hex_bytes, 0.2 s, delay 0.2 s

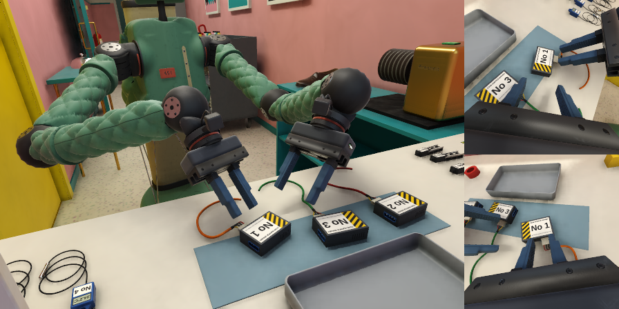R 2 291 412, 47 70 -54, -75 0 -66, 28. L 101 283 443, -51 73 -46, -67 0 75, 60. Camera 343, -2 42 91, 100 5 0

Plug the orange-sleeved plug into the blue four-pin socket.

8028007FB802833810BE98457F386A800800800750
